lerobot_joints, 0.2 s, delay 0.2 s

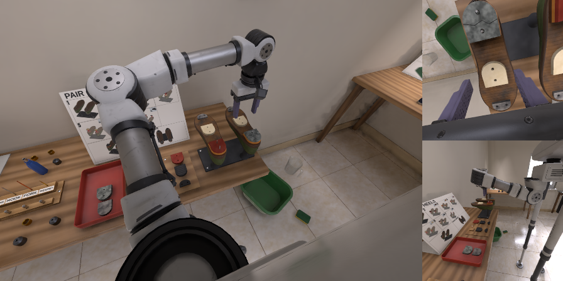R joints -14 107 84 99 73 93 94, 639 -308 213, 0 0 -100, 0 100 0, 64. Torso joints 600. Base. Camera 242 -27 607, 60 -23 -76, -35 -94 0
{"j1.pos": -13.7, "j2.pos": 106.8, "j3.pos": 84.3, "j4.pos": 98.8, "j5.pos": 72.7, "j6.pos": 93.0, "j7.pos": 93.5, "grip.pos": 59, "t1.pos": 599.9, "forward.pos": 0.0, "left.pos": 0.0, "turn_left.pos": 0.0}

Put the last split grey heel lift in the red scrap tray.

{"j1.pos": -14.5, "j2.pos": 108.4, "j3.pos": 81.6, "j4.pos": 109.1, "j5.pos": 69.9, "j6.pos": 91.9, "j7.pos": 83.7, "grip.pos": 59, "t1.pos": 599.9, "forward.pos": 0.0, "left.pos": 0.0, "turn_left.pos": 0.0}
